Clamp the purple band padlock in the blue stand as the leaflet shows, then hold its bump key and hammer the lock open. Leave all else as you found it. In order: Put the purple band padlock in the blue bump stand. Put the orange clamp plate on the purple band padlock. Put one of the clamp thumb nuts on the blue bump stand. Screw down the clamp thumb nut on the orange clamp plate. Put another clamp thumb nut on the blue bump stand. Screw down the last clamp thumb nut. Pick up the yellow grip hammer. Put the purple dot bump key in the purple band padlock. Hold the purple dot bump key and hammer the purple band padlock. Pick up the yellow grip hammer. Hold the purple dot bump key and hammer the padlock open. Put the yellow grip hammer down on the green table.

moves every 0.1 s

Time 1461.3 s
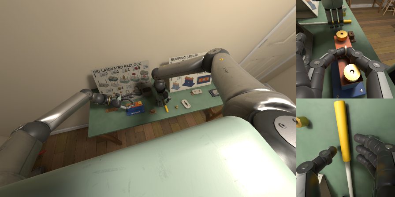C558 R535679352527596496405525480035t500474645i523524647m500527647r477531648e572567338 L472661338594535501500503400000t500508644i523422645m500494646r477422646e390598270 E484558

Rm500497500r500506502
Rr500494499
R500499499r500491499
Rr500491498
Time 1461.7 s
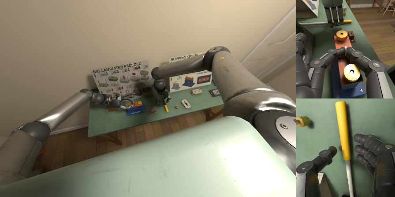C558 R535678352527596496405526480033t500474645i523524647m500525647r477528648e572566339 L472661338594535501500503400000t500508644i523422645m500494646r477422646e390598270 E484558

R500499499501500501500t500503500i500498500m500497500r500497499
R501500499501499503500m500497500r500496499
R502500499501499505500t500503499m500499500r500498500
R502500498502498507500t500501500m500499500r500499500
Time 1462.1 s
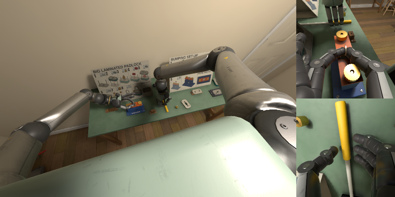C558 R535679352522598498405521479028t500477645i523522647m500522647r477524647e576565338 L472661338594535501500503400000t500508644i523422645m500494646r477422646e390598270 E484558

R502500498503498509500
R503500498503498509500m500499500r500498500
R503501498502498509500
R502501499502498509500
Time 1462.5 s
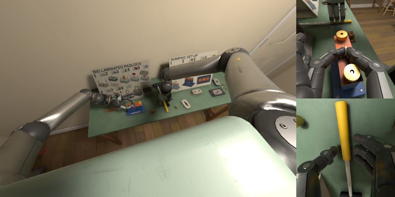C558 R536679351509600502403509476027t500477645i523522647m500522647r477522647e586565335 L472661338594535501500503400000t500507644i523422645m500494646r477422646e390598270 E484558

R502501499502498508500
R501500499502499506500
R501502499502499505500
R500506499
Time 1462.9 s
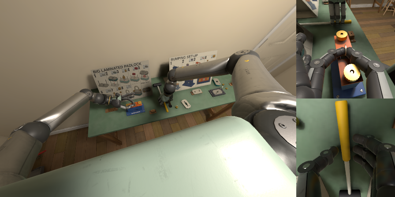C558 R536680351500600505403501474027t500477645i523522647m500522647r477522647e594565332 L472661338594535501500503400000t500507644i523422645m500494646r477422646e390598270 E484558

R501507499500500502500
R500504499
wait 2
R500500499t500501500i500499500m500499500r500499500
Rt500505500i500496500m500496500r500496500
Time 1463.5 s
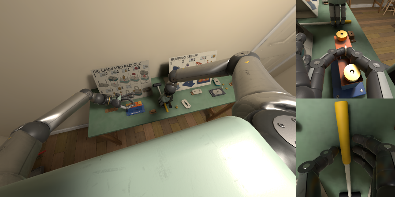C558 R536682351498600504403500475026t500477645i523521646m500521647r477521647e595566331 L472661338594535501500503400000t500507644i523422645m500494646r477422646e390598270 E484558

Rm500495500r500495500
Rt500505500i500495500m500495500r500495500
Rt500505500i500495500m500495500r500495500
Rt500505500m500495500r500495500
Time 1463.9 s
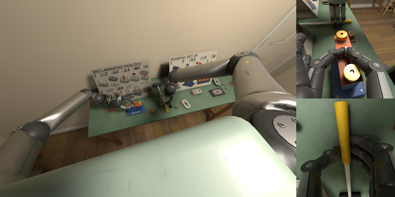C558 R536682351499600504403500475015t500482645i523516646m500516647r477516647e595566331 L472661338594535501500503400000t500507644i523422645m500494646r477422646e390598270 E484558

Rt500501500i500496500m500498500r500495500
Ri500495500m500500499r500500499
Rt500505498i500499499m500497499r500498499
Rt500514494i500495498m500493497r500493497
Rt500522490i500491496m500489496r500489496
Rt500524488i500489496m500487495r500487495
Rt500523489i500489496
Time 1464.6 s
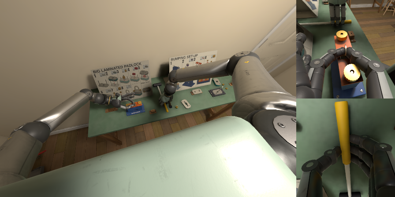C558 R536682351499600504403500475012t500485644i523515646m500515646r477515646e595566331 L472661338594535501500503400000t500507644i523422645m500494646r477422646e390598270 E484558

hold
hold
Rr500487495
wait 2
R500498500499500503500
R499496501498501506500
R501496501498501510500
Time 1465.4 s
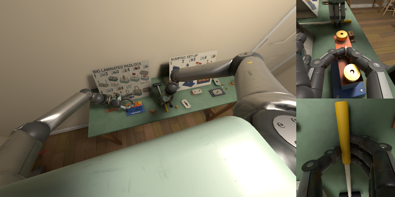C558 R535681352492600502403493475012t500485644i523515646m500515646r477515646e597566330 L472661338594535501500503400000t500507644i523422645m500494646r477422646e390598270 E484558

R503496501498500514500
R505497500498499516500
R506497500497499518500
R506496501496500519500e523499482
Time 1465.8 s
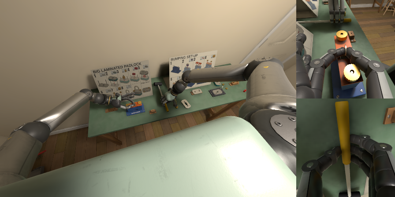C558 R537680352469595498408469476012t500485644i523515646m500515646r477515646e609566322 L472661338594535501500503400000t500507644i523422645m500494646r477422646e390598270 E484558

R506496502496500519500e519499484
R506496501496499520500
R507496501496499520500
R508495501495499519500
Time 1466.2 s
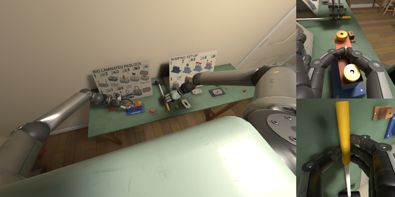C558 R539678353443581491421442478012t500485644i523515646m500515646r477514646e616566315 L472661338594535501500503400000t500507644i523422645m500494646r477422646e390598270 E484558

R507494501494499519500
R506494501493500519500
R506493501492500519500
R506492501492500518500
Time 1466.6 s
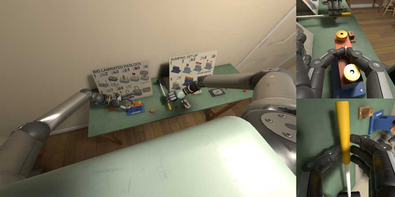C558 R542676353423561483441421485012t500485644i523515646m500515646r477514646e617571313 L472661338594535501500503400000t500507644i523422645m500494646r477422646e390598270 E484558

R506492501492500518500
R506491501491501518500
R505490501490501517500
R505489501489501516500i500488495
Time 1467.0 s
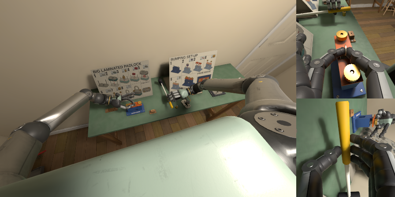C558 R544671354410536477463407498012t500485644i523515646m500515646r477514646e613579313 L472661338594535501500503400000t500507644i523422645m500494646r477422646e390598270 E484558

R504488501489502516500
R505486501490502517500 Lt500477486m500526485
R505483499492502517500
R505478489495502516500
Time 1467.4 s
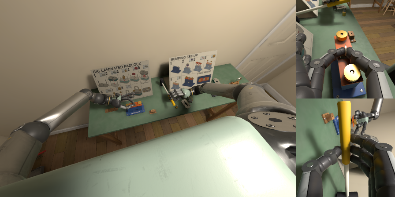C558 R546664354403510476486402513012t500485644i523515646m500514646r477514646e609588311 L472661338594535501500503400000t500507644i523422645m500494646r477422646e390598270 E484558

R505474477498500514500
R505474466502499509500
R503477461505498504500
R502480460506497502500
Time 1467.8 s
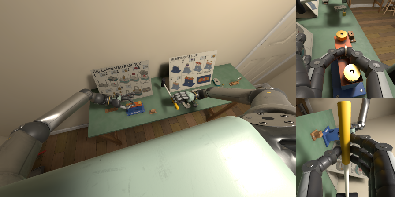C558 R548654340403500475497401510012t500485644i523515646m500514646r477513646e620584302 L472661338594535501500503400000t500507644i523422645m500494646r477422646e390598270 E484558

R501482462505497502500
R501484467504497502500
R502485471504498502500
R502488475504498501500
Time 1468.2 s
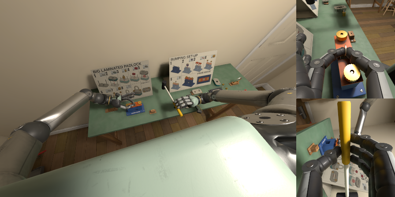C558 R550648326404499471499400504012t500485644i523515646m500514646r477513646e628576295 L472661338594535501500503400000t500507644i523422645m500494646r477422646e390598270 E484558

R501490478504498501500
R500491482503498501500
R500493486502499501500
R500495492
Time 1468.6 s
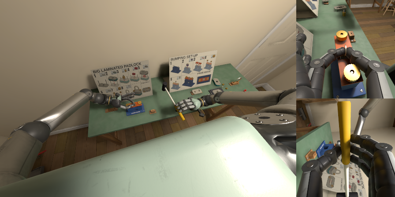C558 R550645320405499470500400501012t500485644i523515646m500514646r477513646e631571292 L472661338594535501500503400000t500507644i523422645m500494646r477422646e390598270 E484558

hold
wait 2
Rt500521490i500486495r500489496
hold
R498499499
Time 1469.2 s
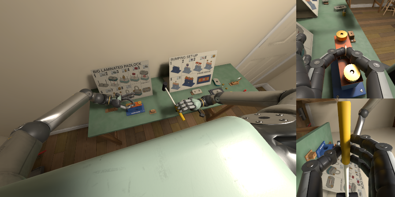C558 R550644320405499470500400501012t500485644i523515646m500514646r477513646e632571292 L472661338594535501500503400000t500507644i523422645m500494646r477422646e390598270 E484558

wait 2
R499499499501500500500
hold
R498499498
R491498494502499500500
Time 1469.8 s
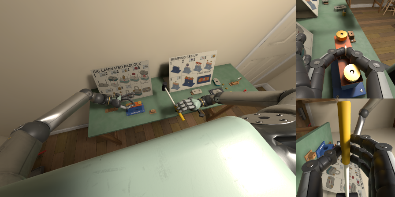C558 R549645319405500469500400501012t500485644i523515646m500514646r477513646e632571292 L472661338594535501500503400000t500507644i523422645m500494646r477422646e390598270 E484558

R483498489
R474498484503500501500
R469497480503500501500
R463496477503499501500e497504503
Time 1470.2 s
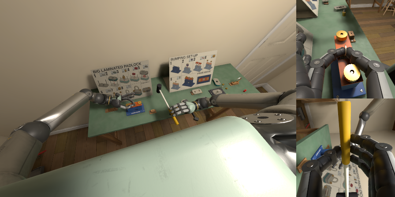C558 R537644312405500469501400497012t500485644i523515646m500514646r477513646e632571292 L472661338594535501500503400000t500507644i523422645m500494646r477422646e390598270 E484558

R459497475503499502500e495507505
R457496473504500503500
R457496472504500502500
R458495473503500502500
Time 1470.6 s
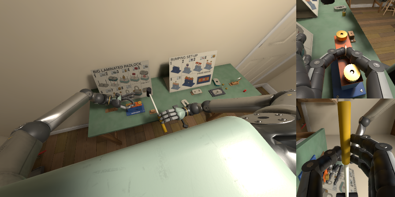C558 R519643301405498468505400493012t500485644i523515646m500514646r477513646e630576293 L472661338594535501500503400000t500507644i523422645m500494646r477422646e390598270 E484558

R461496476503500502500
R464498479502500502500
R467500484
R471502489
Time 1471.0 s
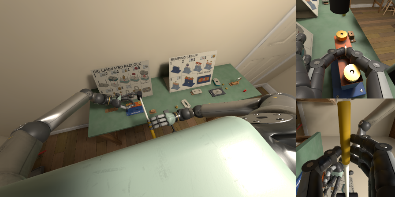C558 R503642293405496468507401491012t500485644i523515646m500514646r477513646e625584295 L472661338594535501500503400000t500507644i523422645m500494646r477422646e390598270 E484558

R475503492501500500500
R480504494
R485503496
R492501497
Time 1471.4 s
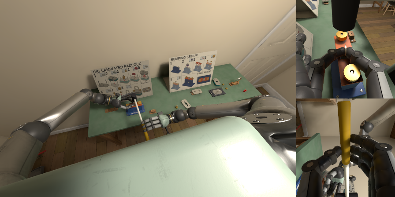C558 R496644291406496467507401491012t500485644i523515646m500514646r477513646e621590296 L472661338594535501500503400000t500507644i523422645m500494646r477422646e390598270 E484558

hold
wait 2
Ri500485494
R499499499501500501500
R498500498500500505500
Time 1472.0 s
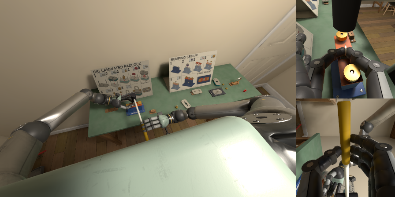C558 R495644291406495468508401491012t500485644i523515646m500514646r477513646e621590296 L472661338594535501500503400000t500507644i523422645m500494646r477422646e390598270 E484558

R497501497498500508500
R496501497498500510500
R496500497498500510500
R498500497499500506500
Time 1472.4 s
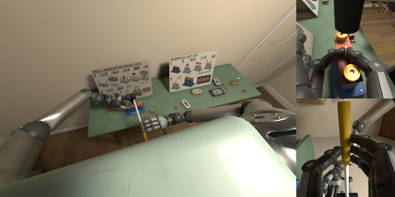C558 R494644290407481468521402495012t500485644i523515646m500514646r477513646e617596295 L472661338594535501500503400000t500507644i523422645m500494646r477422646e390598270 E484558

R499500498500500502500
hold
hold
R501482501506500504500e504491505 L500500497500485500500
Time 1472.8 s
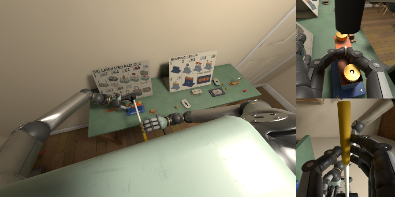C558 R494644289407480468523403494012t500485645i523515646m500514646r477513646e616597295 L472661338594535503502503400000t500508644i523422645m500495645r477422646e390598270 E484558

R502465502511501507500e509483507 L500500495501471500500e476527430
R494452499515502508500 L498499495501477500500e483517448
R481441496519503508500 L498499499500498500500e498499498
R481459497513502505500 L499499503500509500500m500528483
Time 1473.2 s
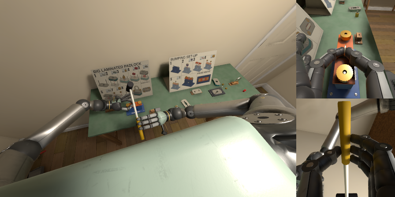C558 R489621290409478466533410471012t500484645i523515646m500514646r477514646e620590299 L472661338591535521521504402000t500506644i523422645m500493646r477422646e384604255 E484558

R494503499499500500500 L499499503500506500500
R507544502487497496500 L499498501500502500500
R516572506478495493500
R520586511473494491500
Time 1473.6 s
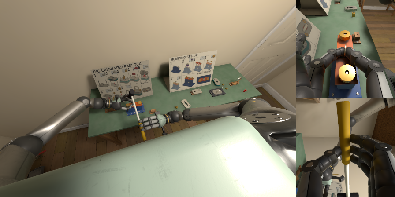C558 R493644292409477466526404495012t500484645i523515646m500514646r477513646e615596297 L472661338592535517517503402000t500506644i523422645m500493646r477422646e385602258 E484558

R519581511474495491500
R513520504494499497500
R507451496516503504500i500491496m500488496r500482493
R504415491526506508500e539447506
